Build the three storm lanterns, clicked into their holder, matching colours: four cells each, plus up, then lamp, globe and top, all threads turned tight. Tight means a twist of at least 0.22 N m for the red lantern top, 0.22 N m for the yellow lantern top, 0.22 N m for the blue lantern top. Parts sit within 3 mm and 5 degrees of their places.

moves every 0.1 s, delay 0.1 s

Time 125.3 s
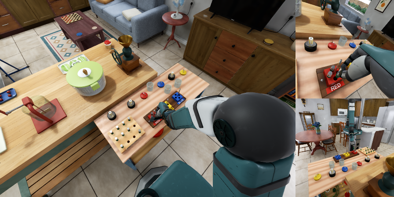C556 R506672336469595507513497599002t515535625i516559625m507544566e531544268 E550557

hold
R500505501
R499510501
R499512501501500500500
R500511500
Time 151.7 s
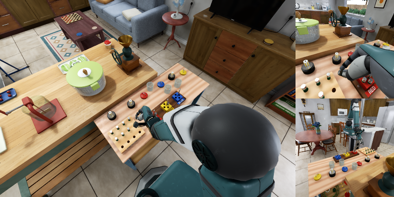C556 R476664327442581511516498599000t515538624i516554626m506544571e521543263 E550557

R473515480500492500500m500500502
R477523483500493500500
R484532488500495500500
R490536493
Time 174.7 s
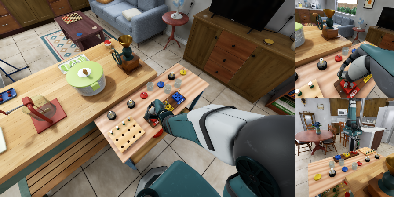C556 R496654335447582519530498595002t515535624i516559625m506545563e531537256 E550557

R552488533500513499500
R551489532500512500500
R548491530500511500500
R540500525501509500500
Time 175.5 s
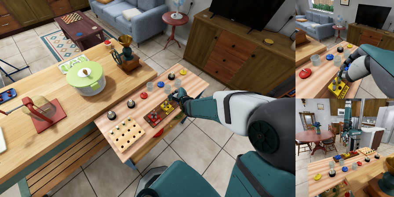C556 R527656356454583532554498584002t515535624i516559625m506545563e541540264 E550557

R503539501
R501531499
R501520499
R501509500
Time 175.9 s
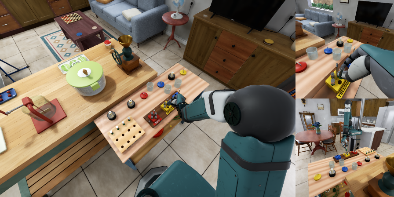C556 R528671356454583532554497584002t515535624i516559625m506545563e541549276 E550557

hold
hold
R500500499
R500501499
R500505500501500501500
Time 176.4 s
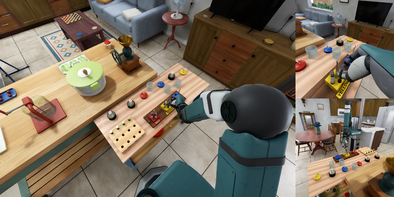C556 R528672356454583532554497584002t515535624i516559625m506545563e541551278 E550557

R500510500
R499512499501500500500
R499511500
R500509500
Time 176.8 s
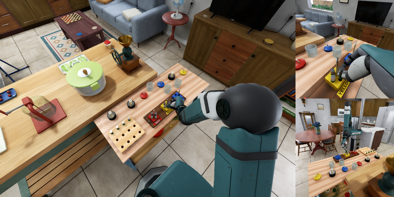C556 R528676356454582533554496584002t515535624i516559625m506545563e541553281 E550557

R500505500
R500505499
R500505499
R500503500
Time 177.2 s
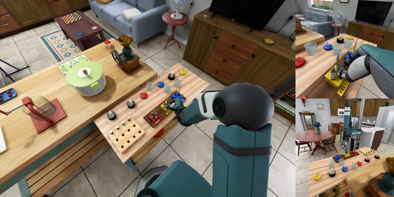C556 R528679356454582533554496584002t515535624i516559625m506545563e541556283 E550557

hold
hold
R500503500
R501506500
R501508500
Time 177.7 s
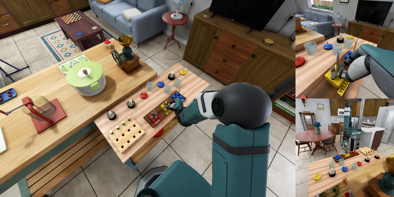C556 R528681356454582533554496584002t515535624i516559625m506545563e541557285 E550557

R500509500
R500509500
R500507500t501507498i501493498
R501504500t500502499i500498499
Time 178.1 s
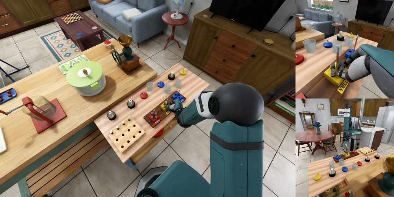C556 R528684356454582533554496584002t515535624i516559625m506545563e540560287 E550557

Rt500499500i500501500
R500501500t500497500i500503500
R500499500t500497500i500503500
R500493500
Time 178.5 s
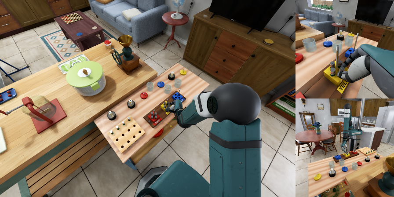C556 R528685356454582534555496584005t515533624i516561625m506545563e540561287 E550557

R500485499t500498500m500500502
R500474499m500499507
R500466500m500499505
R500459500m500498505
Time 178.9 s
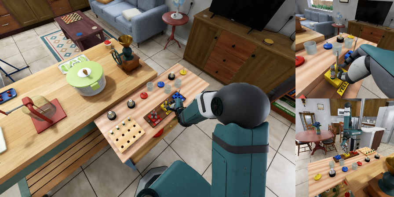C556 R528679356454582534555496584008t515531624i516563625m506544565e541556283 E550557

R499454500t500497500i499502500m500498504
R496456498499498499500
R491462497498496497500i500502500m500500502
R481474495497491494500m500501502
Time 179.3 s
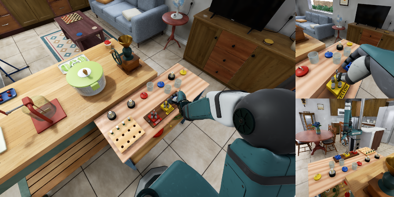C556 R528660356454583533554496584010t515529624i515565625m507542571e541543269 E550557

R472487492495486491500
R464499490495483489500
R458506488495480488500m500501501
R456509487496478487500
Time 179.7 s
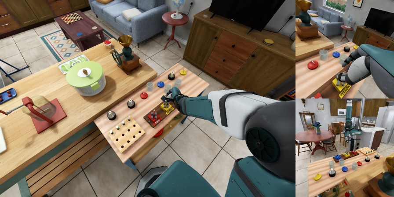C556 R517654352460590520536496593011t515528624i515566625m507543573e538539262 E550557

R456509486497477488500
R455510485498477488500
R455510485499477489500
R455510485501477489500
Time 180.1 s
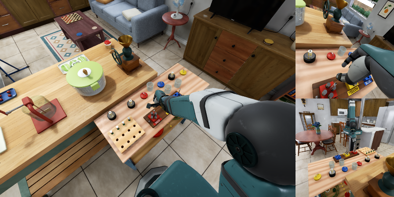C556 R499658346475597504502497600012t515528624i515566625m507543574e531540262 E550557

R455510484502477490500
R456510483502477490500
R456510483503477490500
R455511483504477491500
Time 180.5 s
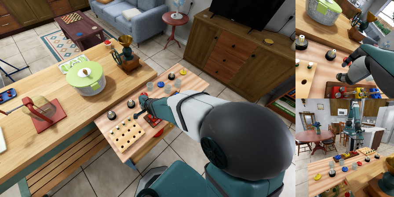C556 R482663339491600500467497594012t515528624i515566625m507543574e523542263 E550557

R456511482505477491500
R457512482506477492500
R459515482506478493500
R466524485505483495500
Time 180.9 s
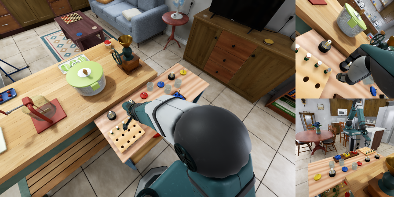C556 R464668332504600507436498577012t515528624i515566625m507543574e514546264 E550557

R475532489504488497500
R486532494503493498500
R495528497
R499522498
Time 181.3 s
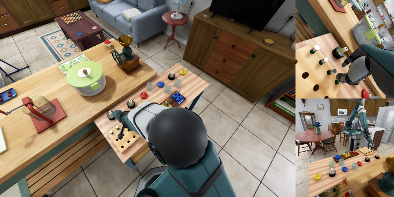C556 R453681328509599514422498562012t515528624i515566625m507543574e503556269 E550557

R499516499
R499508499500500500500
hold
hold
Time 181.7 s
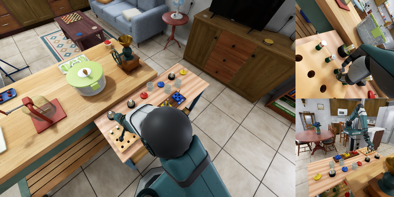C556 R453687327508599514422498562012t515528624i515566625m507543574e502559271 E550557

hold
Rt501504500i500496500
hold
Rt500504500i500495500
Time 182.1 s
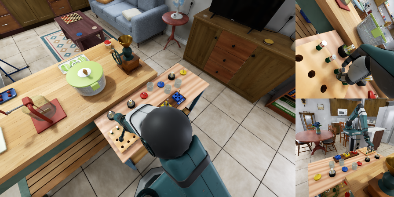C556 R453687327508599514421498562009t515530624i516564625m507543574e502559271 E550557

Rt500503500i500495500
Rt500503500i500495500
Rt500503500i501495500
Rt500501500i500498499
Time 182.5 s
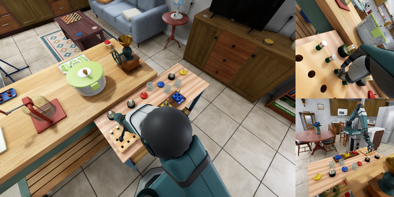C556 R453687327508599514422498562004t515533624i516559626m507543574e502559271 E550557

Rt500504499i501495498m500500499
Rt501509497i501491497m500500497
Rt501510497i502491497
R500499500t501510497i502490497m500500497
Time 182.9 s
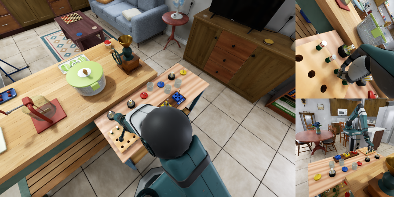C556 R453687327508599514422498562002t515534624i516558625m507544571e502559271 E550557

R501492500m500500497
R501483501m500500497
R503472501m500500497
R506465503500501500500
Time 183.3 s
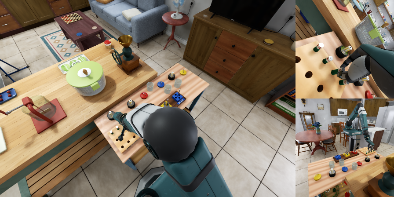C556 R453682328508599514422498562002t515534624i516558625m507544568e503557269 E550557

R515465508500504500500m500500497
R526469515500506500500
R539477522500509500500m500500497
R549483528500512500500
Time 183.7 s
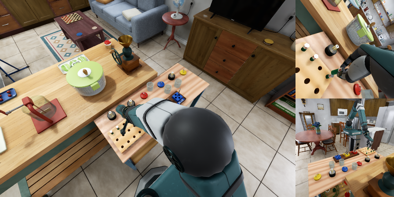C556 R464667334509599514428497569002t515534624i517558625m507544565e514546264 E550557

R553487531500513500500
R555487531500512500500m500501499
R556487532500512499500
R556487532500513499500
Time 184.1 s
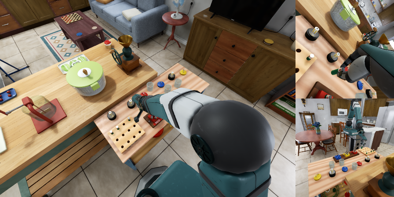C556 R484662345511599512440497580002t515534624i517558625m507544563e521544265 E550557

R556487532500513500500
R556487532500512500500
R556487531500512499500
R557487531500511499500
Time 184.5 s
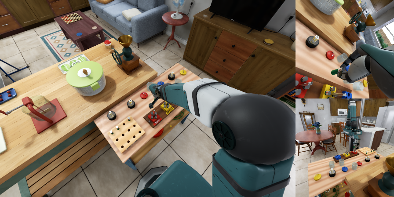C556 R507656359513599509456498590002t515534624i517558625m507545563e531543268 E550557

R557487531501511499500
R556487530501511500500
R555487530500511500500
R554488530500510500500
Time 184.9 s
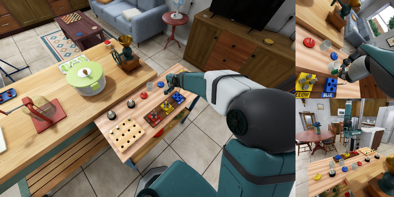C556 R530651372515599507472498596002t515534624i517558625m507545563e539545271 E550557

R547496525501508499500
R537506519501506499500
R524520512t502510497
R513533507500502500500
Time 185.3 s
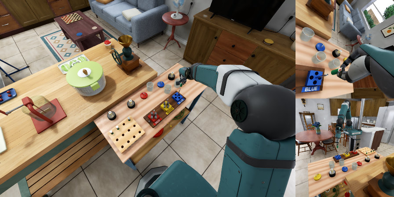C556 R548651382516599505483498598002t515534624i517558625m507545563e545550277 E550557

R507540503
R503541500
R500533499501500500500
R500522499
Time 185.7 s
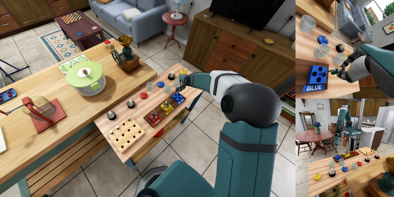C556 R550668383516599505484498599002t516534624i516558625m507545563e547558285 E550557

R500510500
R500503500
hold
hold
R499505499
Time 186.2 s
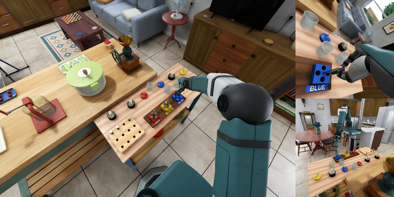C556 R550672384516599505484497599002t516534624i516558625m507545563e547561288 E550557

R499510499
R500512500
R500511500
R500508499
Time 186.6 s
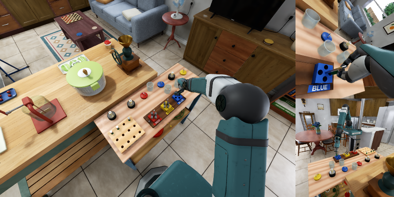C556 R550675383516599505484497599002t516534624i516558625m507545563e547563289 E550557

R500505499
R500505500
R500505500
R500503500
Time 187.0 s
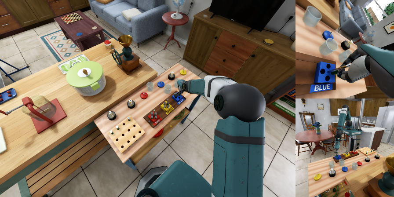C556 R550679383516599505484497599002t516534624i516558625m507545563e547565290 E550557

hold
hold
R500503500
R500506500
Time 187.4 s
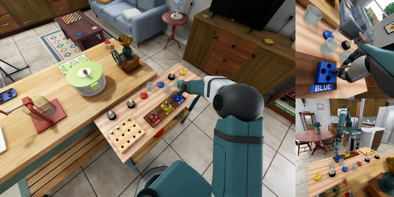C556 R550679383516599505484497599002t516534624i516558625m507545563e547565291 E550557

R500509499
R500509499
R500509499
R499508500t501508498i500493498
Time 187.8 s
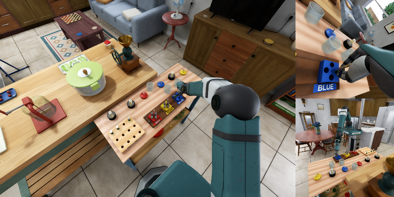C556 R550683383516599505484497599002t516534624i516558625m507545563e547567292 E550557

R499505500t500503499i500498499
Rt500499500i500501500
Rt500496500i500503500
R500499500t500496500i500503500
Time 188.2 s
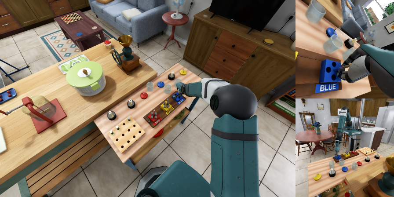C556 R550685383516599505484497599004t516533624i516560626m507545563e547569293 E550557

R500493500
R500484500t500499500i500503500m500500502
R501473499m500499507
R500464499t499498500i499503500m500500505
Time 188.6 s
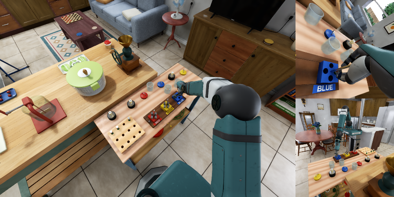C556 R550680383516599505484497599009t516530624i516563626m507545564e547566291 E550557

R500457499m500500503
R498454499m499498504
R492460495500499500500m499499504
R483470490500497500500m500499503
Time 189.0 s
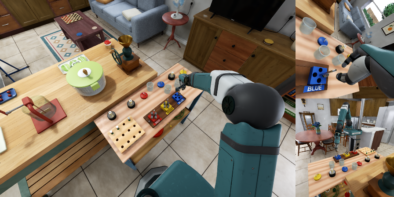C556 R549662383516599506484497599011t515528624i515565626m506543571e547557284 E550557

R471483483499496501500m500500502
R461495477499495502500m500501502
R453502472499493502500
R449505470499492502500
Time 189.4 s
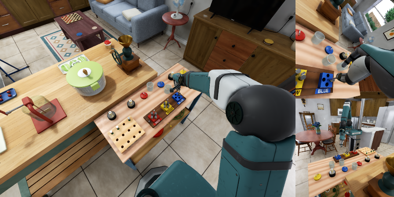C556 R535656374514599506477497597011t515528624i515566626m506543573e542549276 E550557

R446506469499492502500
R446507469499491502500
R446506469499491502500
R445506468499491502500
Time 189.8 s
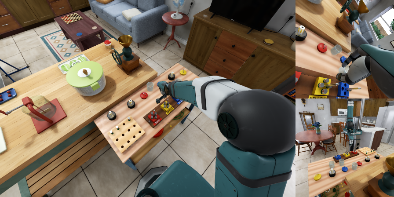C556 R513659361511599507465497594012t515528624i515566626m506543574e535545271 E550557

R445506468499491502500
R445506468499490502500
R445506468499490502500
R445506469499490502500
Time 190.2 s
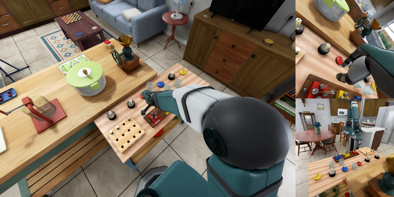C556 R490661347507600507451497587012t515528624i515566626m506543574e526543266 E550557

R445506468499490502500
R445506468499490502500
R445506468498490502500
R446507468498490502500
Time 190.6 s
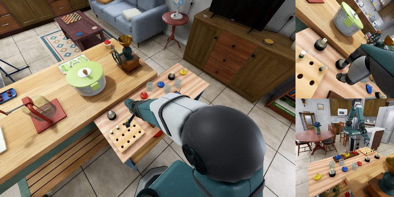C556 R467664333504600506439497579012t515528624i515566626m506543574e518544263 E550557

R451510471499491502500
R458516475499492502500
R470526482499495501500
R481534488499497501500
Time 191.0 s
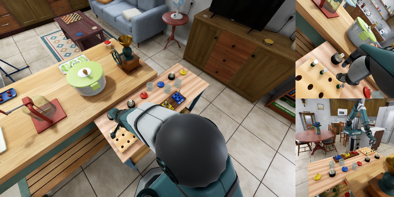C556 R448670322501600505429498571012t515528624i515566626m506543574e508548261 E550557

R491534494
R497530498
R499523499
R500516499
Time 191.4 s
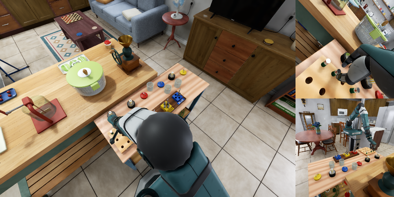C556 R444684320501600504428498570012t515528624i515566626m506543574e500556266 E550557

R500508499
R500503500
hold
hold
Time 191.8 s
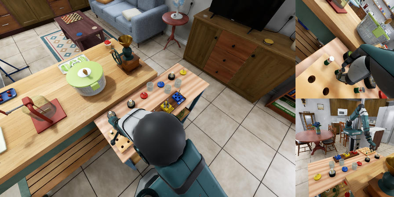C556 R444687320501600504428498570012t515528624i515566626m506543574e498559268 E550557

hold
Rt500504501i500494500
hold
Rt500505500i500494500
Rt500506500i501494500
Rt500506500i501494500
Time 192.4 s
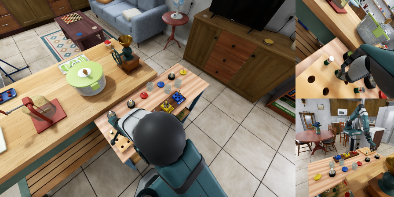C556 R444687320500600504428497570005t515532625i515560626m506543574e498559268 E550557

Rt500502499i500496499
Rt501506497i501493497m500500499
Rt501510496i502490496m500500497
R501498500t501512496i502490496
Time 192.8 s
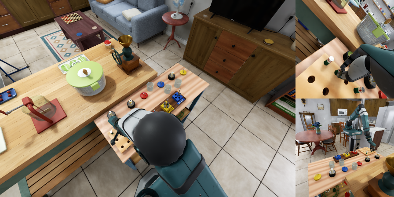C556 R444687320500600504428497570003t515533625i516558626m506544574e498559268 E550557

R501492499m500500497
R501484500i501490496m500500497
R503475501m500500497
R508469504500501500500
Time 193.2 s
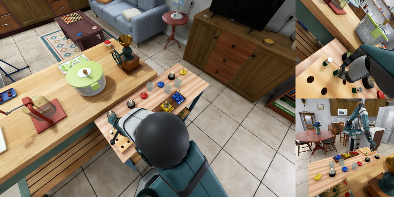C556 R445684320500600504428497570002t515534624i516557625m506544570e500557267 E550557

R520470512500504500500m500500497
R532475521500507500500
R542483527500510499500
R548490531500511499500m500500497
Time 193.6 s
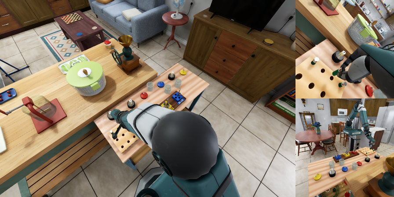C556 R453672325501600505433497574002t515534624i516557625m506544567e508549264 E550557

R552495533500512499500
R554498534500513499500
R554499535500513499500m500501498
R554499535500512499500
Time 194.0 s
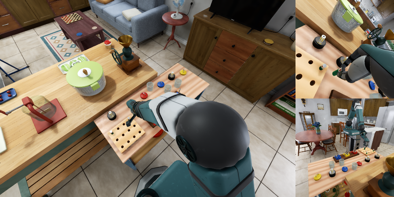C556 R474669339502600504447498585002t515534624i516558625m507544564e518547267 E550557

R554499534500512499500
R554498534500512499500
R555498534500512500500
R555498534500512499500
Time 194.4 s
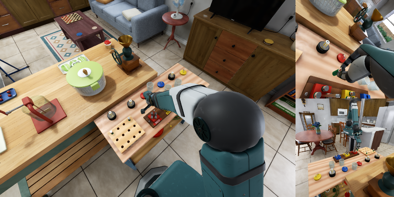C556 R496668354504600503463499593003t515534624i516558625m507545563e526548273 E550557

R555499534500511499500
R555499534500510499500
R553499533500510499500
R552499533501510500500
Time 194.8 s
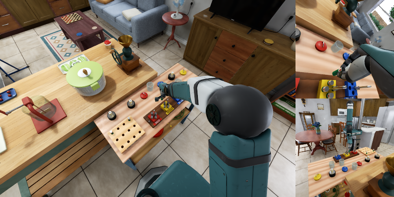C556 R519668368505600501479500598003t515534624i516558625m507545563e535552279 E550557

R549503530501509500500
R544507526500507499500
R530509517500504499500
R516510509501502500500
